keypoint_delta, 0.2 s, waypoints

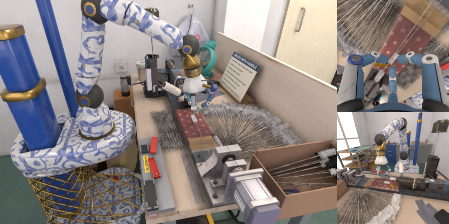R 115 420 715, 20 98 4, -96 20 -19, 23, tips 0 -20 132, 17 9 132, -17 9 132. Camera 1294, -1 52 85, 100 1 0

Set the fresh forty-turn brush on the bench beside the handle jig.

R500503500497500499505498501t500502500i498499500m502499500
